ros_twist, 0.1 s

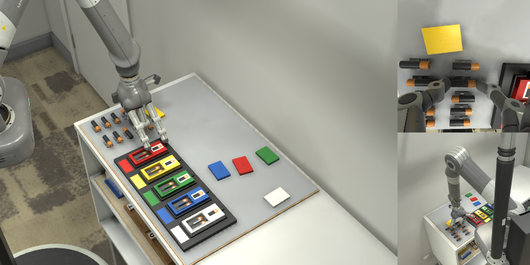R 463 155 35, 2 -5 -100, 28 -96 5, 47, tips 0 -37 176, 30 124 157, 0 34 178, -30 125 157. Base. Camera 299 -1163 1248, 19 70 -69, 96 -29 -2

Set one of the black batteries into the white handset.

twist: {linear: {x: 0.000, y: 0.000, z: 0.048}, angular: {x: 0.00, y: 0.00, z: 0.00}}
gripper: {position: 0.032}
thumb: {thumb_x: 0.000, thumb_y: 0.012, thumb_z: -0.004}
index: {index_x: 0.000, index_y: -0.019, index_z: 0.018}
middle: {middle_x: 0.000, middle_y: -0.016, middle_z: -0.007}
ring: {ring_x: 0.000, ring_y: -0.013, ring_z: 0.012}
cmd_vel: {linear: {x: 0.000, y: 0.000}, angular: {z: 0.00}}
